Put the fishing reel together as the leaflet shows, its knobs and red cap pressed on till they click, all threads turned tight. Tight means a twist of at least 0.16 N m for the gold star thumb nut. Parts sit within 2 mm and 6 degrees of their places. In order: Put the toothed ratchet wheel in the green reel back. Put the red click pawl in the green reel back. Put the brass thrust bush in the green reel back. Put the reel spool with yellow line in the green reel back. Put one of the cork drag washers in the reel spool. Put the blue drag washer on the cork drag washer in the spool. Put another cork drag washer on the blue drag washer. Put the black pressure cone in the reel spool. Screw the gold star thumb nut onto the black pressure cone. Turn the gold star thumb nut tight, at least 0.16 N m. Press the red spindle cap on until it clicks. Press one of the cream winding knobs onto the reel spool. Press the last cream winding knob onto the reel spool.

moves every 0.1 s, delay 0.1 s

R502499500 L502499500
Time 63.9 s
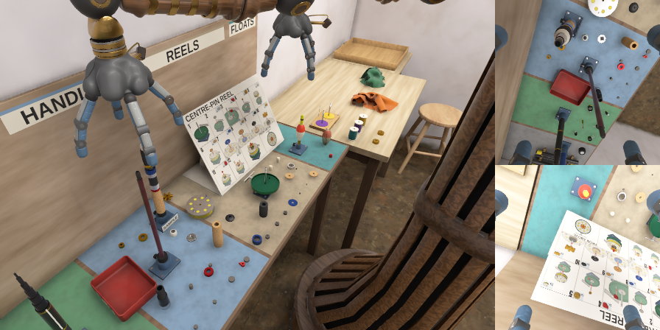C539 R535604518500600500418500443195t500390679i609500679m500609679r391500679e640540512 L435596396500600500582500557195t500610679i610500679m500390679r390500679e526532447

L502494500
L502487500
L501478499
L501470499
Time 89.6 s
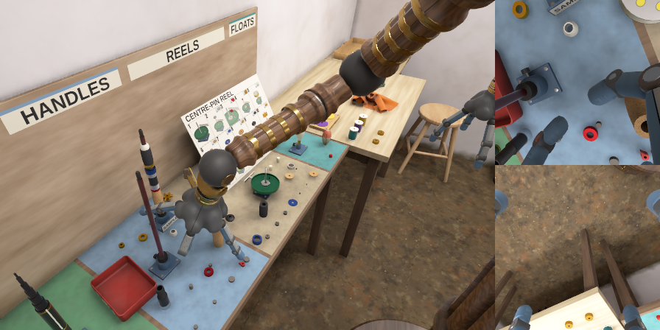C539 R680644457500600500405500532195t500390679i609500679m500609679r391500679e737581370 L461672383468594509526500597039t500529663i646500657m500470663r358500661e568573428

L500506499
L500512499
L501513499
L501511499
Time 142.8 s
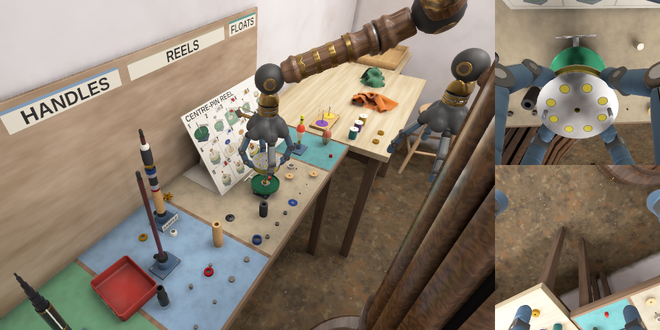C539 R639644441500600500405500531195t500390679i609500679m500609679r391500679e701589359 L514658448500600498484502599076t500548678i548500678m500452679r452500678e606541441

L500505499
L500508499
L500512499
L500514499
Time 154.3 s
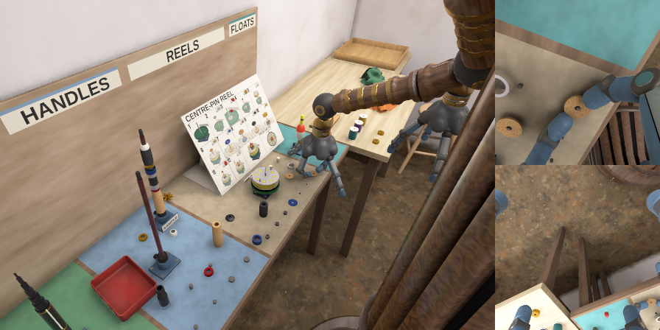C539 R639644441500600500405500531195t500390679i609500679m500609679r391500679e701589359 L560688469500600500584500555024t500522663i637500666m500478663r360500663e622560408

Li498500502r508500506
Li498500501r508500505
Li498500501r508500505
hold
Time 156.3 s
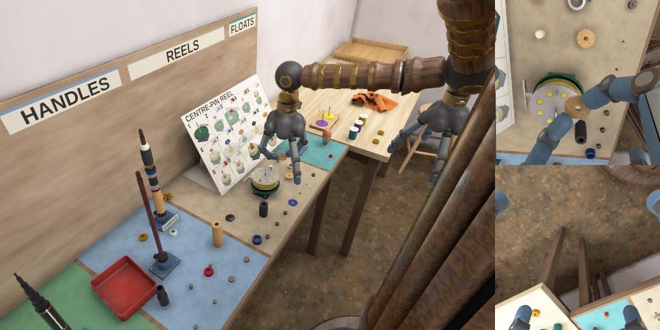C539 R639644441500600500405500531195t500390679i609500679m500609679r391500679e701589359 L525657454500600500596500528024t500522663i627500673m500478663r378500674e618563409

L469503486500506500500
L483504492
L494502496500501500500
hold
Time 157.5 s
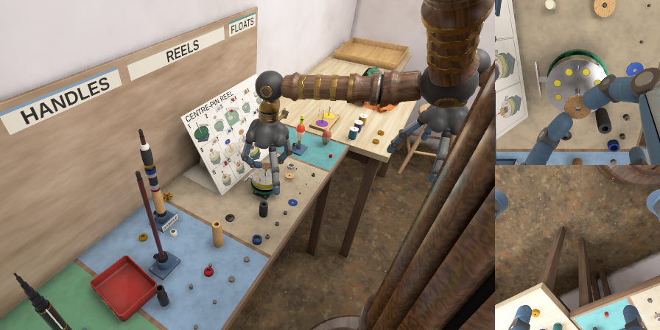C539 R639644441500600500405500531195t500390679i609500679m500609679r391500679e701589359 L514662449500600500598500521024t500522663i627500673m500478663r378500674e608571409

L500510498
L500514499
L500516499
L500515499
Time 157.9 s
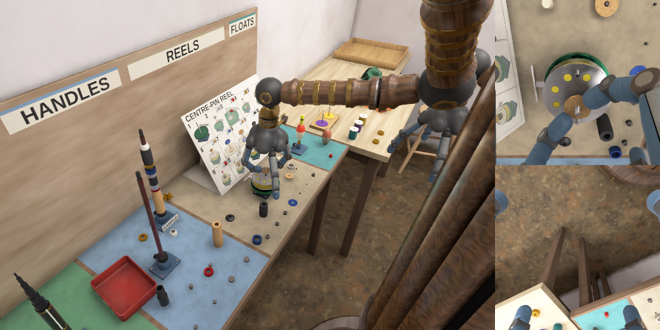C539 R639644441500600500405500531195t500390679i609500679m500609679r391500679e701589359 L514667448500600500598500521024t500522663i627500673m500478663r378500674e607572409

L500510499
L500505499
hold
hold
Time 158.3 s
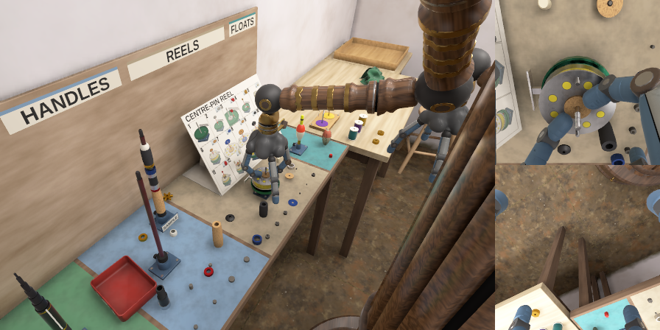C539 R639644441500600500405500531195t500390679i609500679m500609679r391500679e701589359 L514672448500600500598500521024t500522663i627500673m500478663r378500674e606573408

hold
Lt500498499i503500498m500502499
Lt500501500i501500500m500501500
Lm500499500
Lt500502500m500498500
Lt500503500i499500500m500497500
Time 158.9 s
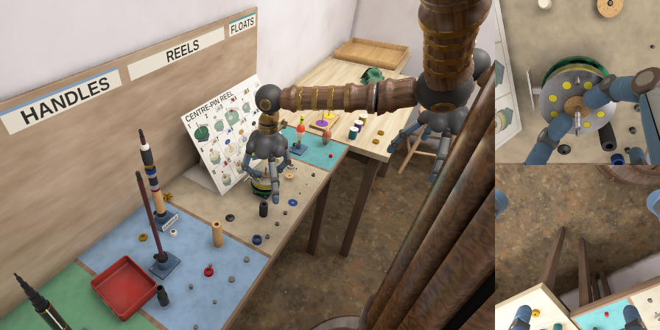C539 R639644441500600500405500531195t500390679i609500679m500609679r391500679e701589359 L514672448500600500598500521025t500523663i627500673m500478663r378500674e606573408

Lt500507500i509500494m500492500r488500493
Lt500507500i514500490r484500490
Li513500490r484500489
Li510500491r487500490
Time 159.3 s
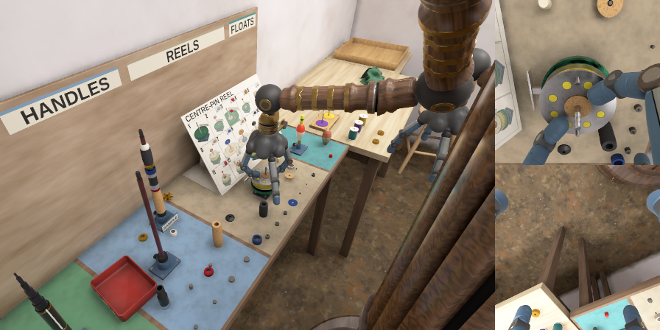C539 R639644441500600500405500531195t500390679i609500679m500609679r391500679e701589359 L514672448500600500598500521039t500530663i637500666m500471663r366500667e606573408

Li509500493r491500493
L500496499i510500492r494500495
L500490499i507500494
L502482498r499500499
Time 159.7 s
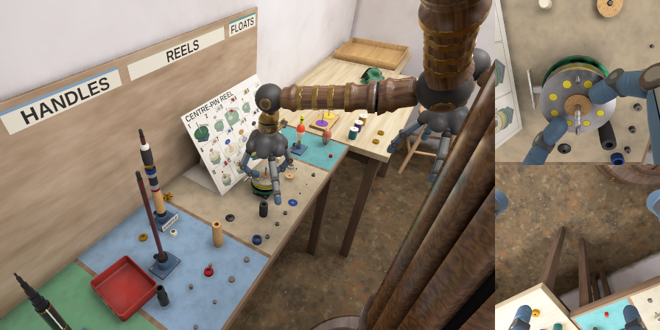C539 R639644441500600500405500531195t500390679i609500679m500609679r391500679e701589359 L514670448500600500598500521041t500531663i645500658m500470663r355500659e606573408

L506475496r497500497
L515479490500499500500
L529494482500496500500
L537507477500495500500
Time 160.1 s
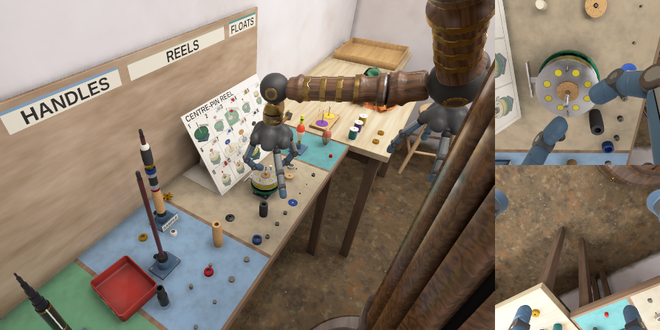C539 R639644441500600500405500531195t500390679i609500679m500609679r391500679e701589359 L519662446500600500597500523041t500531663i646500658m500470663r357500660e611570408

L539514476500494500500
L533522478499495500500
L523532483499497500500
L513535490
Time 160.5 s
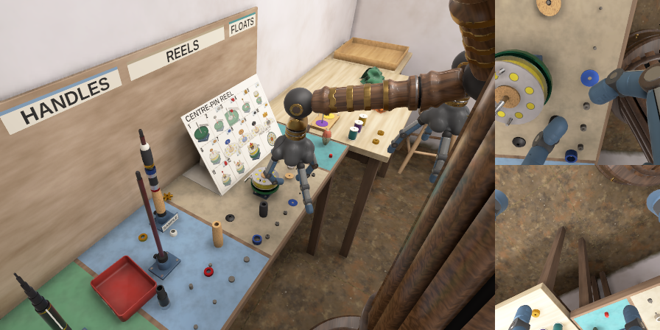C539 R639644441500600500405500531195t500390679i609500679m500609679r391500679e701589359 L534670436499600500595501530041t500531663i646500658m500470663r357500660e624563400

L505529495
L500518498
hold
hold
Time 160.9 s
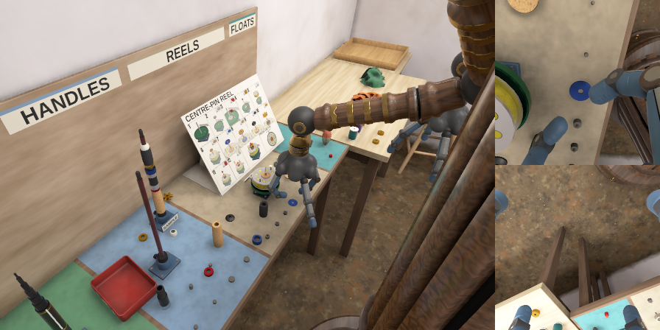C539 R639644441500600500405500531195t500390679i609500679m500609679r391500679e701589359 L536681434499600500595501531041t500531663i646500658m500470663r357500660e623566398

hold
hold
L501505499e498503498
L502511498500499499500e496505497
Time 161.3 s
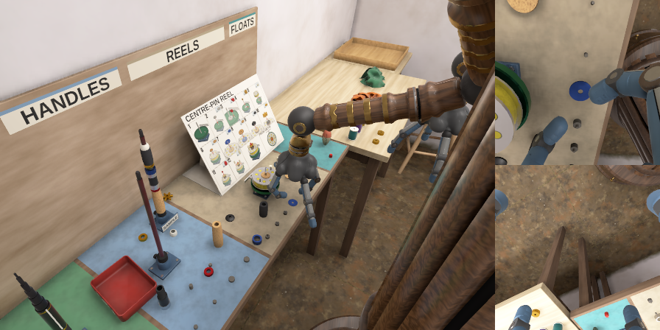C539 R639644441500600500405500531195t500390679i609500679m500609679r391500679e701589359 L536681434499600500595501531041t500531663i646500658m500470663r357500660e623566398

L502516498
L500518498
L500515499
L500509499
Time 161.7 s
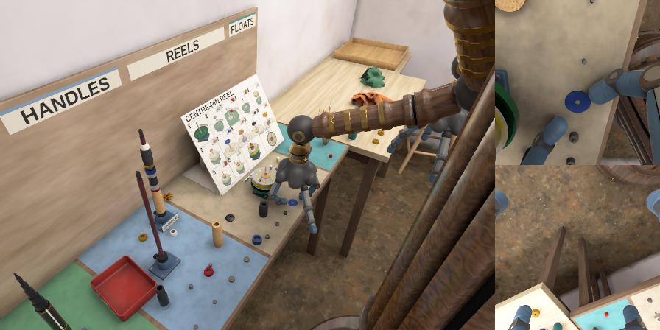C539 R639644441500600500405500531195t500390679i609500679m500609679r391500679e701589359 L537688434500600500595500532041t500531663i646500658m500470663r357500660e621568397

L500504499
hold
hold
Lt500495500m500505500r497500497
L500502499
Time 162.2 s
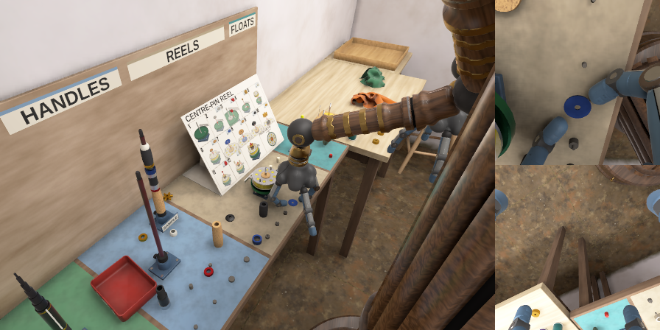C539 R639644441500600500405500531195t500390679i609500679m500609679r391500679e701589359 L537690434500600500595500531041t500530663i646500658m500470663r357500660e620569396

L499503499t500495500m500505500
L499503499t500496501m500504501r497500497
Lt500497501m500504501
Lt500497501m500504501
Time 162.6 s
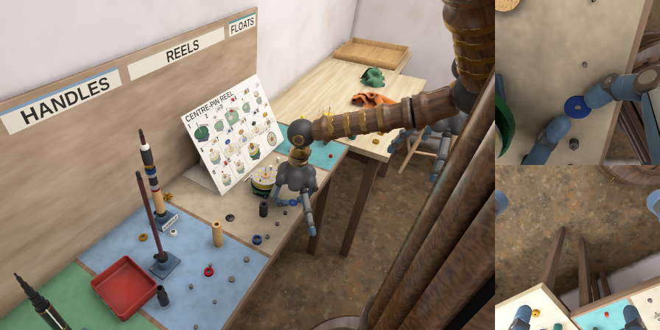C539 R639644441500600500405500531195t500390679i609500679m500609679r391500679e701589359 L537691434500600500595500531028t500523662i646500658m500476662r358500661e619569396

Lt500496501m500504501
Lt500500499m500501500
Lt500498498i496500503m500504497r500500499
Li492500506r504500503
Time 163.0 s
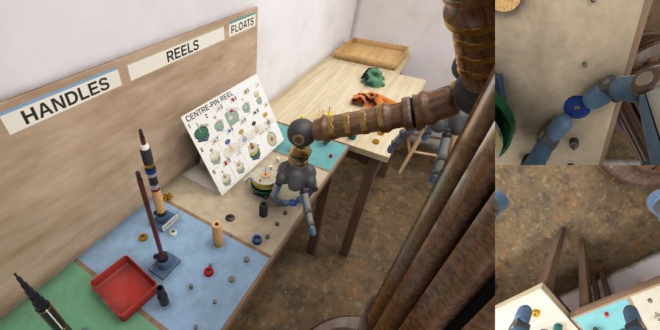C539 R639644441500600500405500531195t500390679i609500679m500609679r391500679e701589359 L537690434500600500595500531025t500523662i646500658m500478662r358500661e620569396

Lt500497499i492500507r505500504
Li492500506r504500503
hold
L500502499500500500500i493500506m500505498r501500500
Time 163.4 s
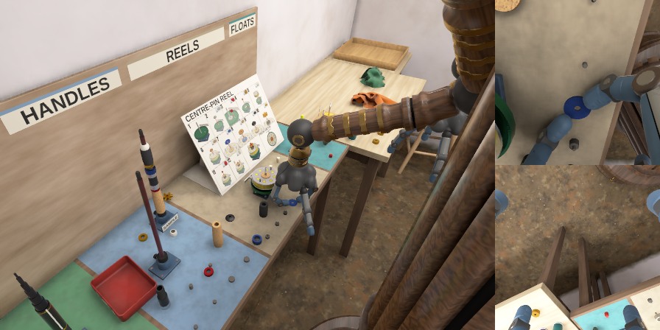C539 R639644441500600500405500531195t500390679i609500679m500609679r391500679e701589359 L537691434500600500595500531026t500522662i639500664m500477662r367500669e619569396

hold
L500500499
hold
L500499499i494500504r495500497
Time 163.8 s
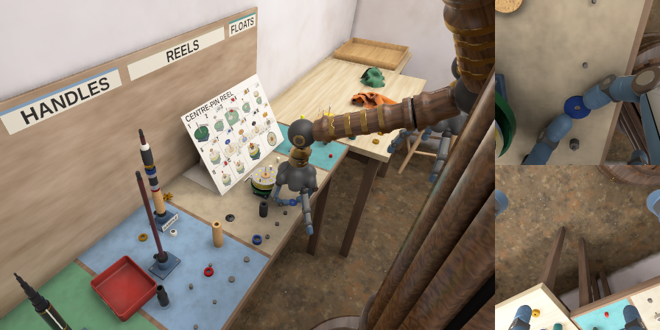C539 R639644441500600500405500531195t500390679i609500679m500609679r391500679e701589359 L537690434500600501595500531025t500522663i636500666m500478662r373500672e620569396

L500496498i493500505
L500491498i493500505
L500485499i494500504
L500478500
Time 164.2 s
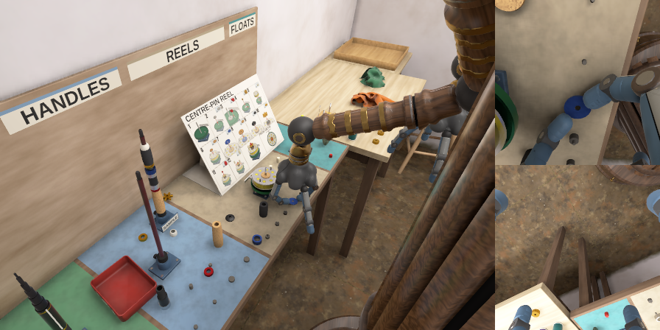C539 R639644441500600500405500531195t500390679i609500679m500609679r391500679e701589359 L537688434500600500595500531025t500523663i630500670m500478662r370500670e621568396

L499470500
L494466503500502500500i498500501
L485464509500504500500
L477464514499505500500
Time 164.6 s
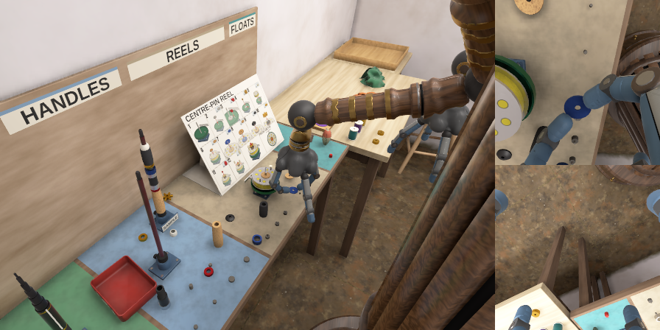C539 R639644441500600500405500531195t500390679i609500679m500609679r391500679e701589359 L536674435500600501596500529025t500523663i627500672m500478662r369500670e624564397

L472465516499504500500i498500501
L468469518500504500500e479510516
L464474519500507500500
L467484517500508499500i498500501
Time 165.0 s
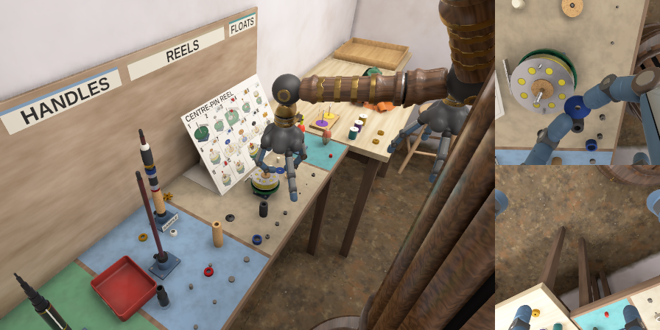C539 R639644441500600500405500531195t500390679i609500679m500609679r391500679e701589359 L523660443499600500597501522025t500523663i625500673m500478662r369500670e619566403

L475496512501508499500
L485503506501505500500
Li498500501m501504498
L499499500
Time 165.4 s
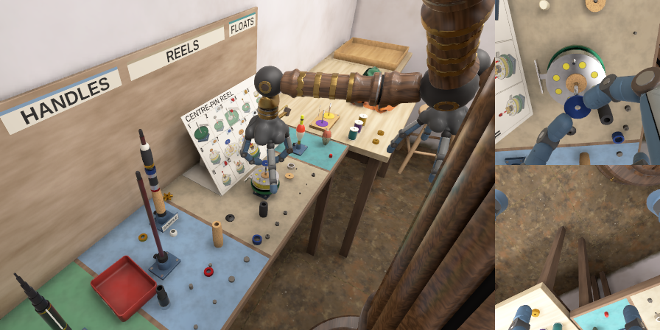C539 R639644441500600500405500531195t500390679i609500679m500609679r391500679e701589359 L514658448501600499599500513025t500523663i624500674m500478662r369500670e608572408

hold
hold
L501503500
L502507502
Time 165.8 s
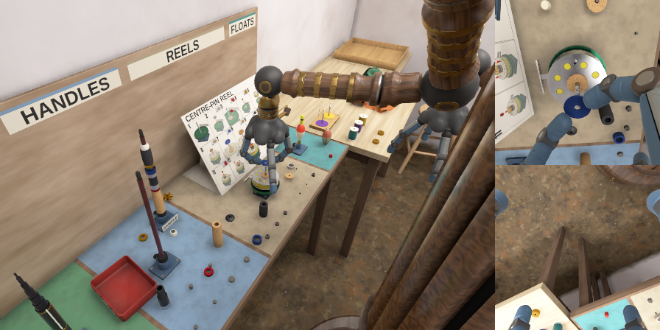C539 R639644441500600500405500531195t500390679i609500679m500609679r391500679e701589359 L514658448500600500599500513025t500522663i622500674m501478662r369500670e608572408

L501508501
L500506500
L500505499
L500504499
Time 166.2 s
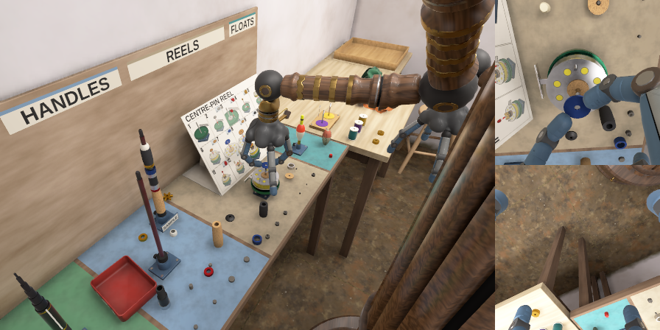C539 R639644441500600500405500531195t500390679i609500679m500609679r391500679e701589359 L514662449500600500599500513025t500522663i622500674m501478662r369500670e608572407

L500504499
L500505499
L500508499
L500512499
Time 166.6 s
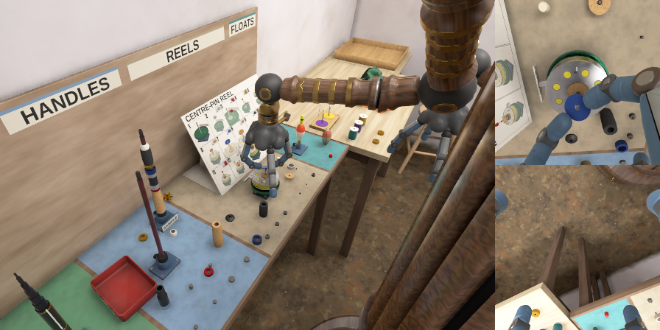C539 R639644441500600500405500531195t500390679i609500679m500609679r391500679e701589359 L514664449500600500599500513025t500522663i622500674m501478662r369500670e607573407

L500514499
L500513499
L501509499
L500505499t500497498i499500500m499504498
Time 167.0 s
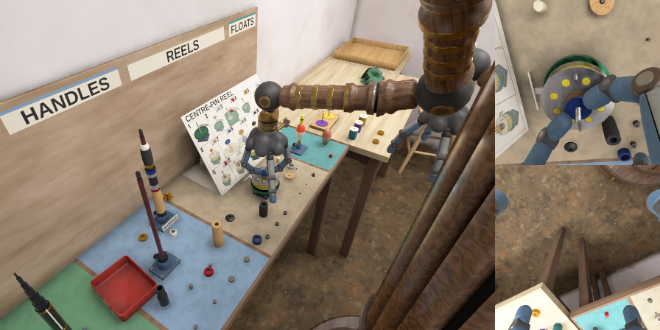C539 R639644441500600500405500531195t500390679i609500679m500609679r391500679e701589359 L514670449500600500599500513024t500522662i622500674m501478662r369500670e606574406

hold
hold
hold
Lt500498499m499502499
Lt500501500m501500500r499500500
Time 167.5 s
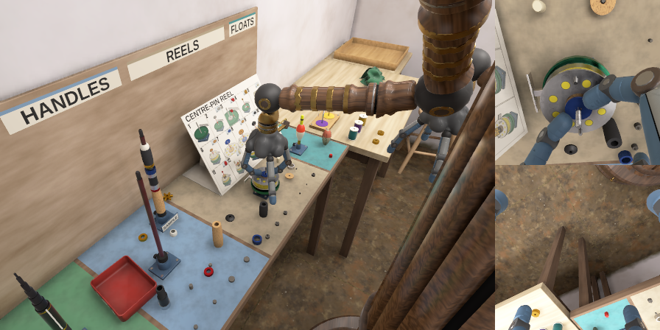C539 R639644441500600500405500531195t500390679i609500679m500609679r391500679e701589359 L514671449500600500599500513024t500522662i621500674m501478662r369500670e605575406

Lm500499500
Lt500502500m500498500
Lt500503500m500497500
Lt500505500i504500498m500495500r498500499
Lt500506500i514500492m500493500r492500494
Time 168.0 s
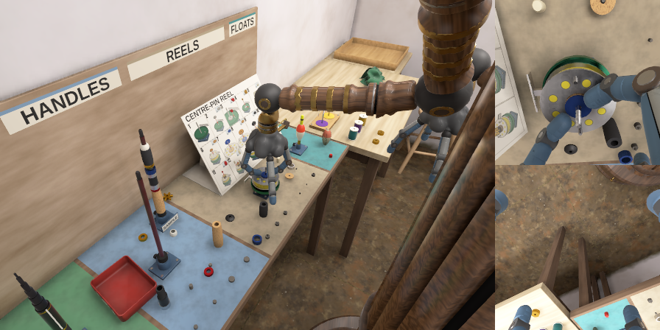C539 R639644441500600500405500531195t500390679i609500679m500609679r391500679e701589359 L514671448500600500599500513028t500524662i621500674m501477662r369500669e605575406

Lt500505500i516500490m499494500r489500492
Li516500489r490500492
Li512500491r491500492
L500496499i509500493r495500496
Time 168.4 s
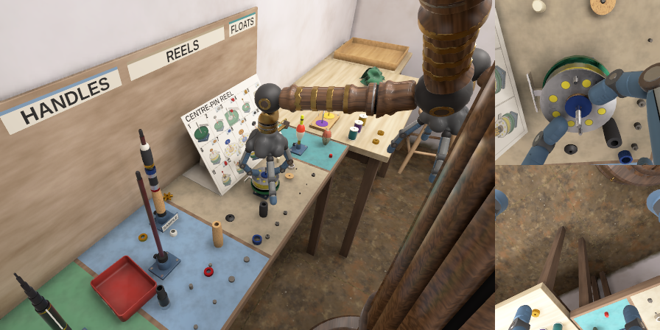C539 R639644441500600500405500531195t500390679i609500679m500609679r391500679e701589359 L514671449500600500599500513040t500530662i635500667m500470662r363500665e605575406

L500490499r497500497
L502481500500501500500r498500498
L504471502
L512476509500501500500
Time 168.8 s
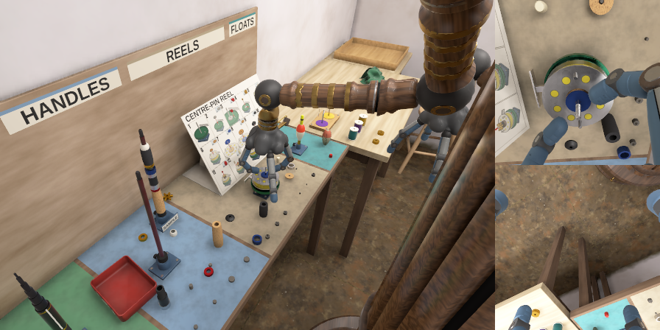C539 R639644441500600500405500531195t500390679i609500679m500609679r391500679e701589359 L514667449500600500599500513041t500530662i646500658m500470662r355500659e607574407

L524493521500501500500
L533507529500503500500
L537514531500504500500
L534522526500504500500
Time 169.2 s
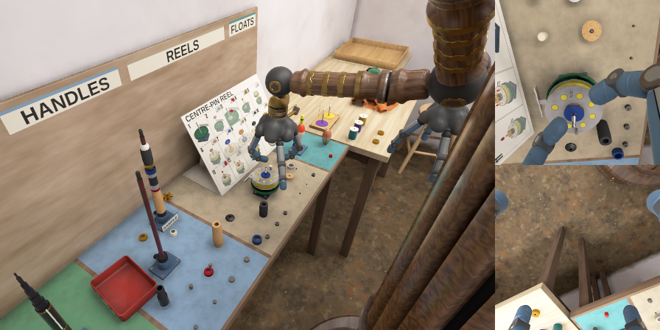C539 R639644441500600500405500531195t500390679i609500679m500609679r391500679e701589359 L523662457500600500599500510041t500530662i646500658m500469662r354500658e612569407

L529530520500503500500
L519532511
L508527504
L501518499
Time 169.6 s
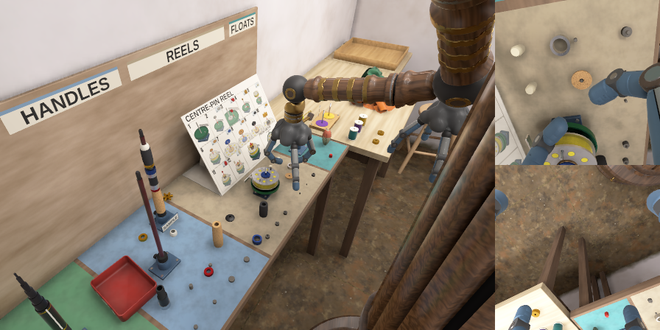C539 R639644441500600500405500531195t500390679i609500679m500609679r391500679e701589359 L536674466500600499600500506041t500530662i646500658m500469662r354500658e613569406

L499507498
hold
hold
hold
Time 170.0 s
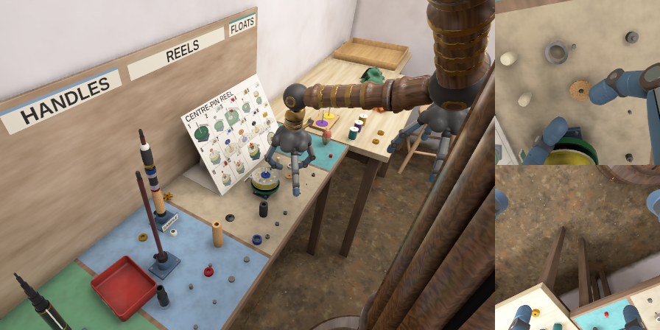C539 R639644441500600500405500531195t500390679i609500679m500609679r391500679e701589359 L536679466500600500600500506041t500530662i646500658m500469662r354500658e612571406

L502505499501503500500
L503511498501505500500
L503515498500504500500
L501517498
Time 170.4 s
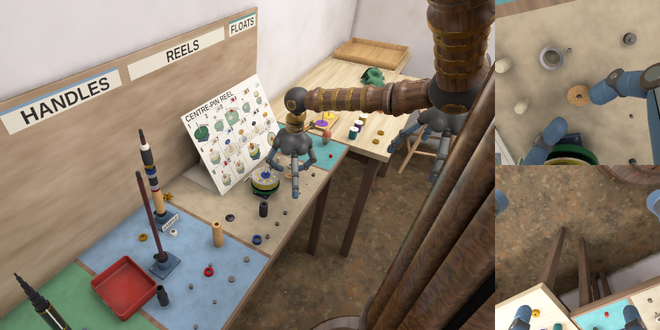C539 R639644441500600500405500531195t500390679i609500679m500609679r391500679e701589359 L537682466500600500600500501041t500530662i646500658m500469662r354500658e611572404

L500515499
L500509499
L500503499
hold
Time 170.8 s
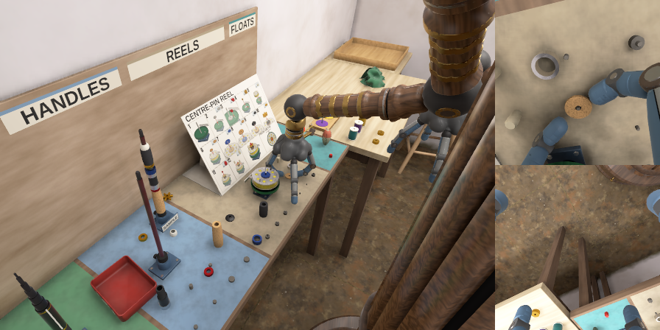C539 R639644441500600500405500531195t500390679i609500679m500609679r391500679e701589359 L537688466500600500600500501041t500530662i646500658m500469662r354500658e609574404

hold
hold
Lt500495500m500504500
hold
Lm500504500
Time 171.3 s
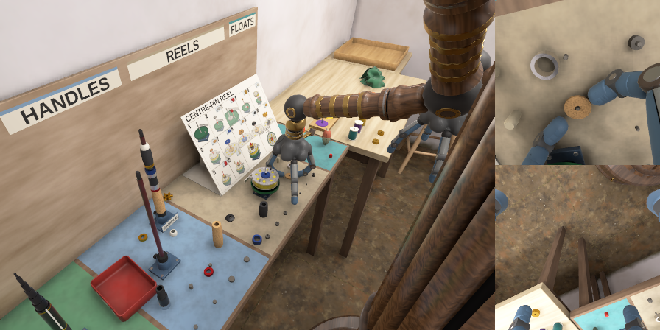C539 R639644441500600500405500531195t500390679i609500679m500609679r391500679e701589359 L537688466500600500600500501037t500528662i646500658m500471663r354500658e609574403

Lt500496500m500505500
Lt500496500
Lt500496500m500505500
Lt500496500m500505500
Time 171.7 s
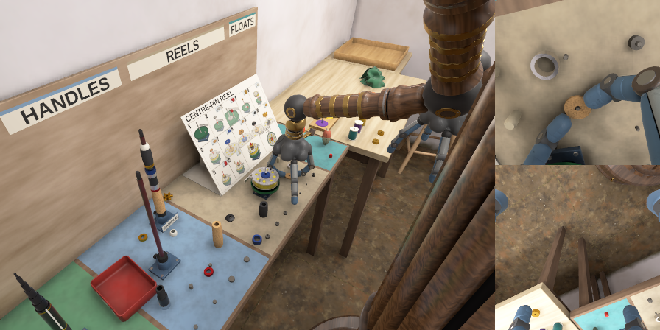C539 R639644441500600500405500531195t500390679i609500679m500609679r391500679e701589359 L537688466500600500600500501027t500523662i646500658m500476663r354500658e609574403

Lt500496500m500505500
Lt500500499m500501499
Lt500498498i498500502m500504497r503500503
Lt500497497i494500505m500505496r508500506
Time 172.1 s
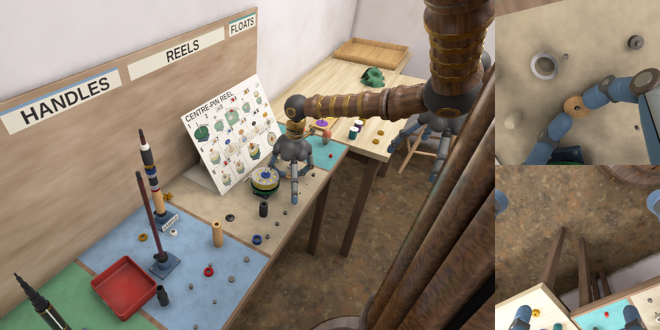C539 R639644441500600500405500531195t500390679i609500679m500609679r391500679e701589359 L537688466500600500600500501024t500522663i646500658m500478663r355500658e609574403

Li491500507
Li491500507m500505497r508500506
Li492500506r508500506
Li492500506r508500505
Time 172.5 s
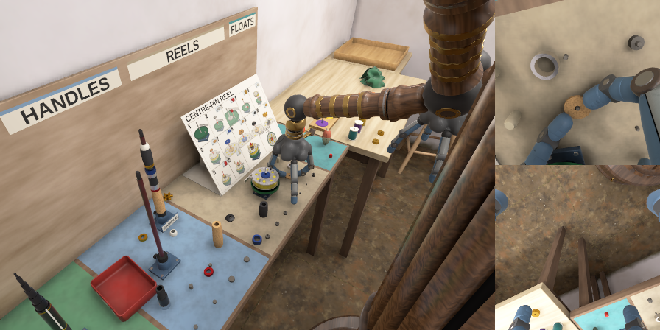C539 R639644441500600500405500531195t500390679i609500679m500609679r391500679e701589359 L537688466500600500600500501024t500522663i636500665m500478663r363500665e609574403

Li492500505r508500505
Lr508500505
L500498499
L500494499i496500502r506500504
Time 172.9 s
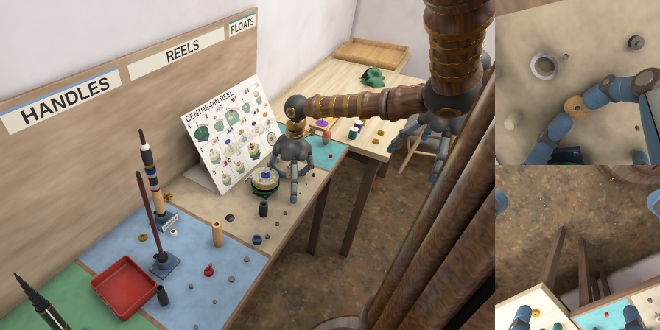C539 R639644441500600500405500531195t500390679i609500679m500609679r391500679e701589359 L537688466500600500600500501024t500522663i627500671m500478663r373500671e609574403

L500489499i495500503r505500503
L500483499
L499476499
L498469499
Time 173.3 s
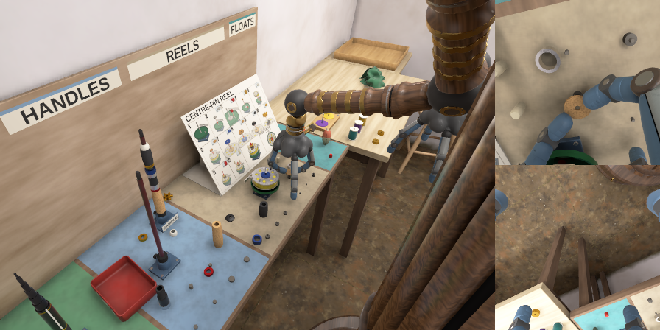C539 R639644441500600500405500531195t500390679i609500679m500609679r391500679e701589359 L537682466500600500600500501024t500522663i623500674m500478663r379500675e611573403

L490465495
L478465491
L467468487500499500500
L460472484
